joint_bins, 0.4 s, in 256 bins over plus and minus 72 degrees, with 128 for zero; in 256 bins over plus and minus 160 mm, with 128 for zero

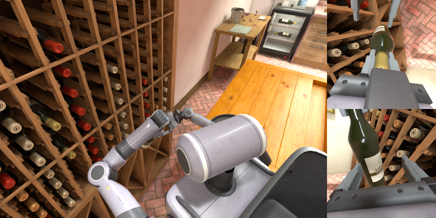R joints 41 35 -32 90 -67 53 -91, 535 -99 997, 27 95 -14, 83 -15 53, 94. L joints 95 7 -71 96 68 -103 -18, 462 -18 1075, 48 -8 -87, -86 16 -49, 31. Torso joints 346. Camera -59 330 1781, 58 -48 -66, -64 -77 0

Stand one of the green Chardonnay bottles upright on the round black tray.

128 128 128 128 128 128 128 255 132 123 130 117 129 128 122 48 128
